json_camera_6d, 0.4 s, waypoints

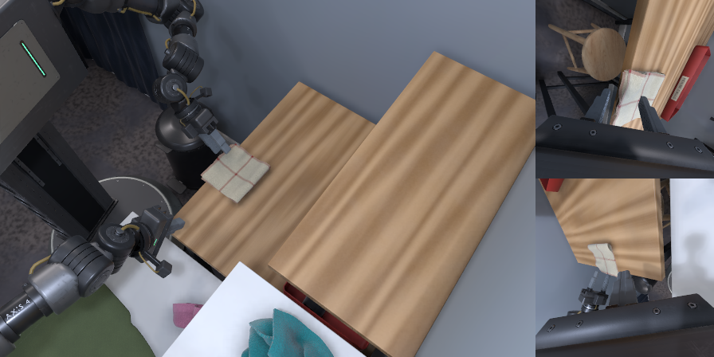R -206 104 1006, 43 -13 89, -43 84 33, 0. L -129 -82 1200, 57 70 43, 56 6 -83, 50. Base. Camera 1842, -3 -47 -88
{"right": {"position": [-0.206, 0.104, 1.006], "rotation": [0.795, 0.525, -0.304, -0.430, 0.841, 0.329], "gripper": 0.000}, "left": {"position": [-0.129, -0.082, 1.200], "rotation": [0.600, -0.716, 0.356, 0.558, 0.057, -0.828], "gripper": 0.050}, "base": [0.000, 0.000, 0.000]}

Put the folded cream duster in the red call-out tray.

{"right": {"position": [-0.206, 0.105, 1.007], "rotation": [0.795, 0.526, -0.303, -0.430, 0.840, 0.329], "gripper": 0.000}, "left": {"position": [-0.127, -0.079, 1.200], "rotation": [0.606, -0.709, 0.359, 0.552, 0.050, -0.833], "gripper": 0.050}, "base": [0.000, 0.000, 0.000]}
